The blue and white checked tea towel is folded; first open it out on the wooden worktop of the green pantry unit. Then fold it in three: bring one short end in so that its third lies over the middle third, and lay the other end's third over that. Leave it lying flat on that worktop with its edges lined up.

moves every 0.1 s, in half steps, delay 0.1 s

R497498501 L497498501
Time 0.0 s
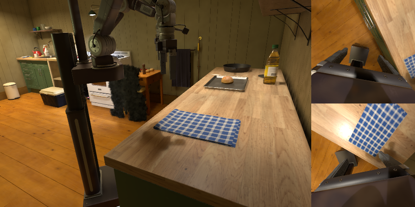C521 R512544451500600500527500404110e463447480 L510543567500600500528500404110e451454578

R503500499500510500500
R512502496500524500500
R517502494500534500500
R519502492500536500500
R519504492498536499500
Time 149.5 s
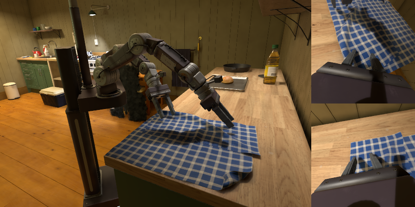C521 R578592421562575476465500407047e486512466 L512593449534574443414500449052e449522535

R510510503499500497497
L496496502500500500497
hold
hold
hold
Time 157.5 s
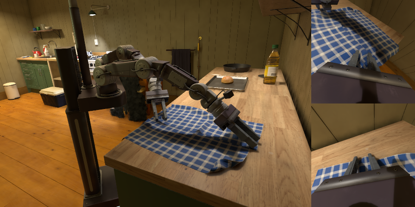C521 R585593389565557451440500420033e490534457 L503593444513559420401500484030e454524539

R498500503500500500496
L497504501502502501496
R499502502500500500496
L498502503500500500496
R496500502502500501496
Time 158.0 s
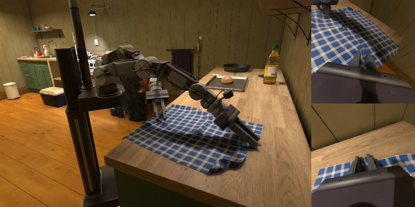C521 R585593389566557451440500420026e490534457 L503593444512559420401500485018e454524539

L499504502503500499496
R499502502499500502496
L496504502500500500496
R498500503500500500496
L499504502500500500497
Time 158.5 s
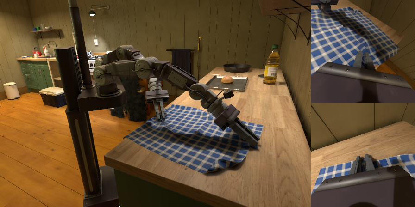C521 R585593389565557451440500420014e490534457 L503593444512559420401500485011e454524539

R497502501500500500496
L498504503503500499497
R498500503500500500497
hold
R498502503500500500497
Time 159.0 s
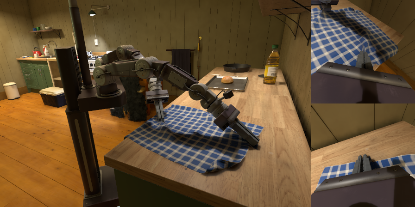C521 R585593389566557451440500420006e490534457 L503593444513559420401500485002e454524539

hold
R497500501
hold
hold
R498500503502500501506
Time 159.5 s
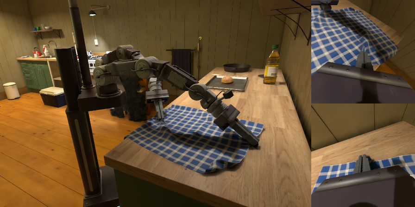C521 R585593389566557451440500420002e490534457 L503593444513559420401500485002e454524539

hold
R498500503500500500500
hold
L497504501500500500500
hold
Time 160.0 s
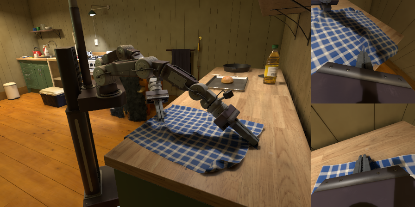C521 R585593389566557451440500420002e490534457 L503593444513559420401500485002e454524539

hold
R500486507 L495488513
R502468513 L494472526
R506444525499498502500 L501448538497498501500
R507436532 L506438541493500500500
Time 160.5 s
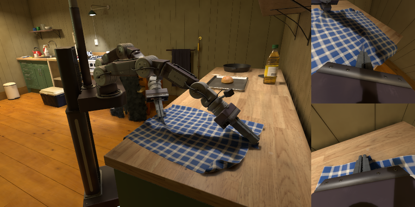C521 R586590390565558451440500420002e490529459 L503590448513559420401500485002e453517542

R504456525500498500500 L504456528494500499500
R500484512 L498484511
hold
hold
hold
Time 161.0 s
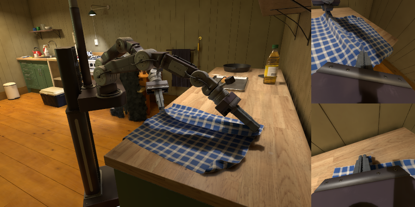C521 R587583394566558452441500419002e490526460 L504583452513556418401500484002e453513545

hold
R498494503 L497498505
R496494502
hold
hold
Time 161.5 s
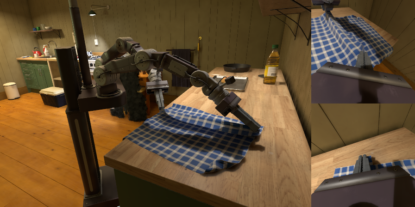C521 R587582394566558452441500419002e490525460 L504583452513556418401500484002e453513545

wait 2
R498498503
R503486511 L503482511500502500500
R514458527 L512448526497504501500
R524436542 L524420542496504500500
R529430552498500496500 L534412553
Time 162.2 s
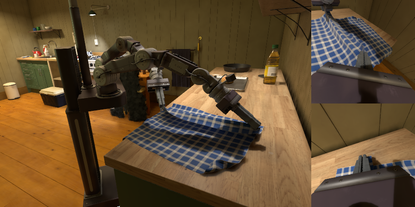C521 R589577397566558452441500419002e491523463 L506576455512555418401499486002e454509550

R534432555495498492500 L540414559500498500500
R540436559493494489500 L545420564500492500500
R542442562493488489500 L550426569500488500500
R544450566493484489500 L555434575500486500500
R545462569493482489500 L558450579500484500500
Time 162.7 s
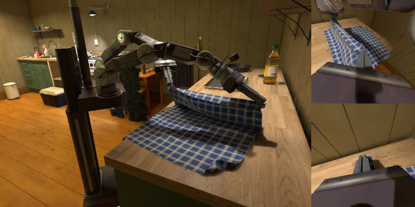C521 R600560413573550453446500416002e493519471 L519554472517555418402499480002e454501561

R547480570494482487500 L561470581500484500500
R548502568494482487500 L561496578501484498500
R546528563494484487500 L554526569501486498500
R540542554496486488500 L542540555500488500500
R522536537498490492500 L525534536
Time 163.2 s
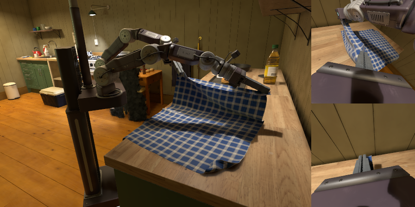C521 R613561430584540462459500409002e497525476 L535553492528555421406500467002e458501568

R503518514499496497500 L504518509
R480500483501504503500 L477500479501504498500
R463488464504510509500 L459490459501508498500
R457494456506512513500 L448498443500510500500
R456508453506512513500 L441512435500512500500
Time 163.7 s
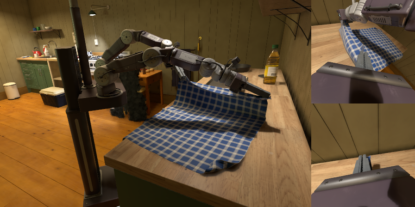C521 R612564428582542462457500409002e496523474 L532556489526555421405500469002e457501565

R455522447506514513500 L442530433500514500500
R455532447506514513500 L443544436500514500500
R455540450506514513500 L445554439500512500500
R458548457506514510500 L445562444500512500500
R464552462505512508500 L452570452500512500500
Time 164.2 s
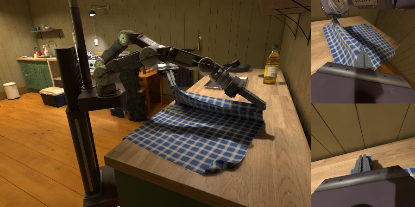C521 R601572414572554455447500415002e494524469 L518567471517555418402500480002e456505556

R470554468505508508500 L461572460502510501500
R482536480502506504500 L475550476
R490512494 L488518493
hold
hold
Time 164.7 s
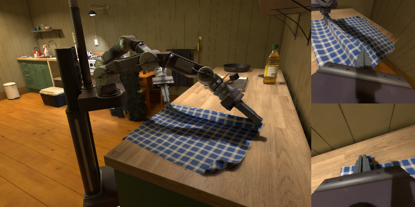C521 R596582408567558453442500418002e494527467 L511580463512556418401500485002e457511552

hold
L497498501
hold
hold
hold
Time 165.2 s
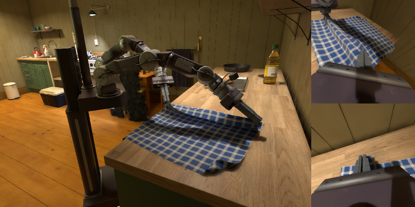C521 R596582408567558453442500418002e494527467 L511580463512556418401500485002e457511552

R490508497500504500500 L487512495504502500500
R484520493500510500500 L477526484507502500500
R481526489 L472534481
R484524493 L474536485
R488524497 L482532491
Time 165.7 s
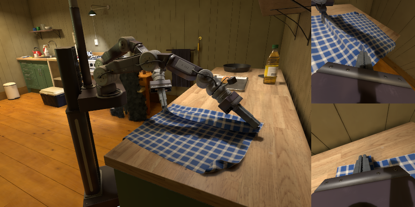C521 R593587406565558450439500421002e494528467 L507586460511559420401500486002e456513548

R493522500 L491526495
R498520503 L500522500
R500514504 L506518501
R498508503
hold
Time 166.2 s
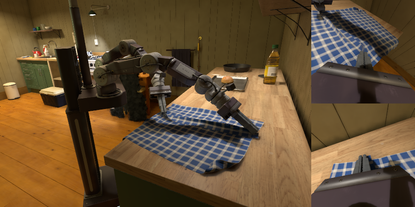C521 R593592406565558450439500421002e495530466 L507592459511559420401500486002e457517547

hold
hold
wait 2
L497500501
R496498500 L498500499
hold
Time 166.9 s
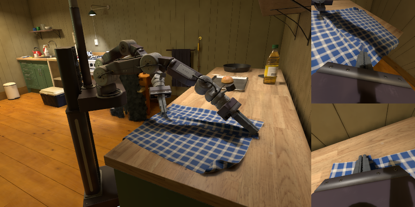C521 R593592406565558450439500421002e495531466 L507592459511559420401500486002e457517547

hold
R496498502
hold
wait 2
R494498499500500500512 L495500501500500500511
R491498495 L490500501
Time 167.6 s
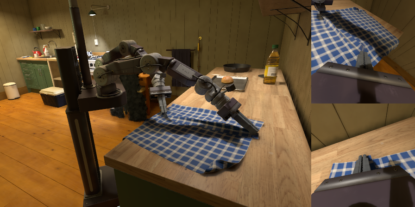C521 R593593405565558450439500421002e495531466 L507592458511559420401500486002e457517547

R488498493500500500526 L486498501500500500522
R487496490 L484498500
R486496489498500499514 L484496500500500500511
R485498491 L484498500
R486498492500500500514 L484498500500500500511
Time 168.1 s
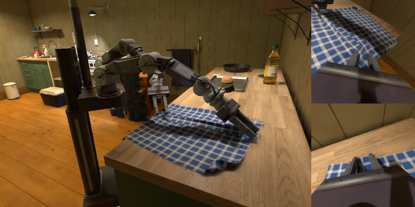C521 R590593402565557450439500421042e493529465 L504592458511559420401500486035e456515546

R487498490 L484498500
R489496491 L488498500
L493498500
L496496502
hold
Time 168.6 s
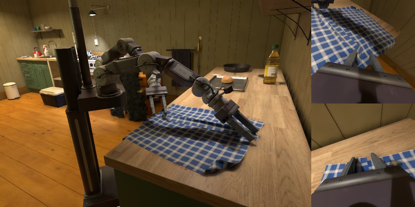C521 R589593400565558450439500421056e493529463 L502592458511559420401500486046e455514546

hold
hold
R496490502500502500496 L497486501501500498496
R497482505 L500474500
R503482514498500499500 L510478494
R510490522498500499496 L520488491500500500496
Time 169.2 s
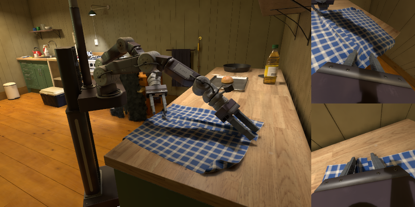C521 R589590401564558449438500421052e493528464 L502589457511559420401500486042e454513546

R509498517500500500500 L516498493500500500496
R502504508500500500496 L505506499498500499496
R496510502 L499516502498500499496
R496512502500500500496 L496524502500500500496
R496508502 L497518501500500500496
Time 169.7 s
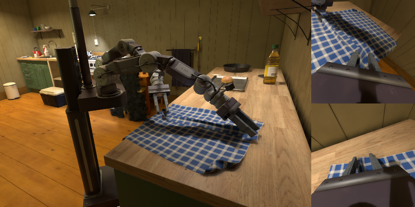C521 R591592403564557449438500421040e494530465 L505591456511559420401500486032e456517545

R496502502500500500496 L497506501500500500496
L496500502500500500496
R495498504500500500496 L496498502500500500495
hold
R496498502500500500496
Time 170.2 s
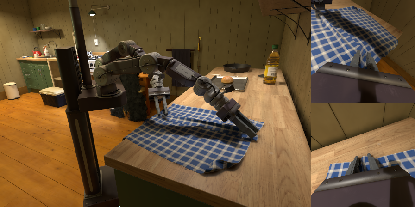C521 R591593403564558449438500421032e494530465 L505593456511559420401500486023e456518545

L499500502
R495500501
L497502501
R496500500500500500509 L495502501499500497508
R493500496 L491502499
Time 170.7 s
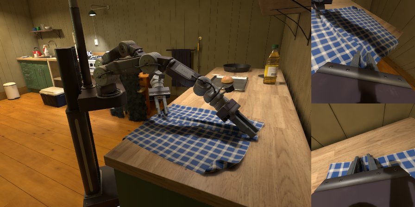C521 R591593403564558449438500421028e494530465 L505593456511559420401500486023e456518545

R490498494500500500521 L488504500500500500519
R488500493 L486504501
R487500490500500500513 L484502500502500501511
R486498489 L484502500
R487500490500500500511 L484502500500500500509
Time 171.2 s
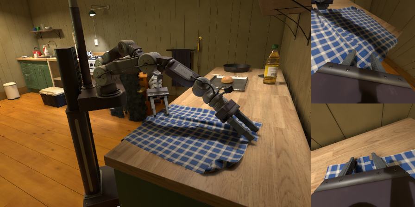C521 R589593401564558450438500421062e493529463 L503593456512559420401500486053e455517545

R487500490 L484502500
R490498494 L486502501
hold
R496498500
hold
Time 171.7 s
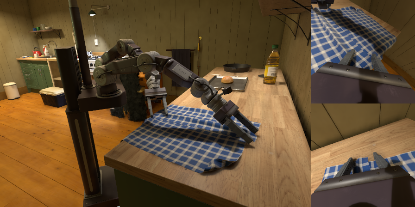C521 R587593399564558450438500421074e492528463 L501593455512558420401500486062e454515544

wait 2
R496482502 L496484500
R497464501498500499500 L495464501502500501500
R494454499 L494450506
R491452495 L493450512
R492468498 L496466511
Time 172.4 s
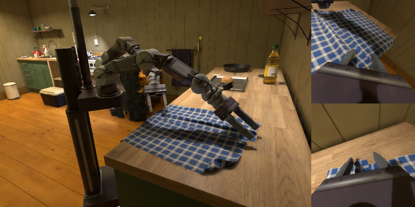C521 R587586398565557449438500421073e491524463 L500586456511559420401500486062e452510547

hold
hold
hold
R498498499501500503496
R499500502504500505500
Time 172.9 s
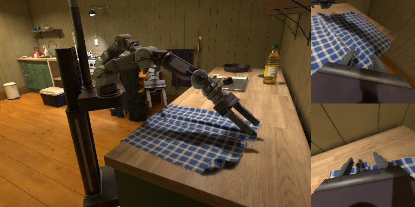C521 R587584397564557449438500421073e491524463 L500583457511559420401500486062e452509547

R501508503506500506496
R501512503504500505500
R500516504504500505496
R498518503
R498522503502500501496
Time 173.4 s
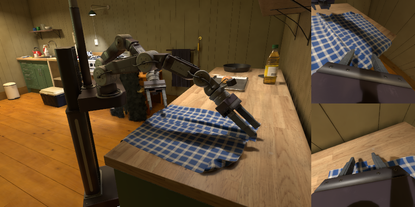C521 R587587397561563452438500421061e492529462 L500583457511559420401500486062e452509547

R498520503
R498520503500500500496
R498516503
R498508503500500500496
R495502504
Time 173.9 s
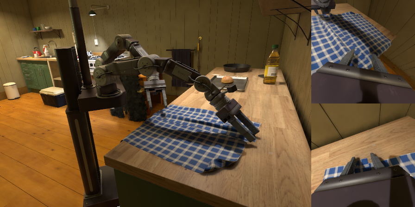C521 R588593398561563452438500421049e493533462 L500583457511559420401500486062e452509547

R496498502500500500496
hold
R496498502500500500496
hold
R496496502498500499496
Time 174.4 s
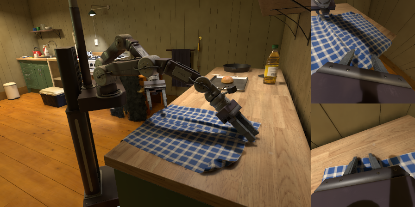C521 R588593398561563452438500421041e493533462 L500583457511559420401500486062e452509547

hold
R496496502500500500496
hold
R496498502500500500496
hold
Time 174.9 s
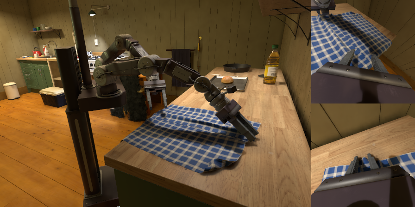C521 R588593398561563452438500421029e493532462 L500583457511559420401500486062e452509547

R496498502500500500496
hold
R497498501500500500496
hold
R496498502500500500496
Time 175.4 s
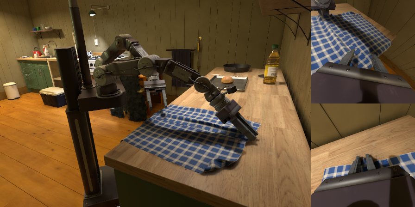C521 R588593398561563452438500421021e493533462 L500583457511559420401500486062e452509547

R491498499
R487498495498500499496
R482498487
R479500485500500500496
R477500484
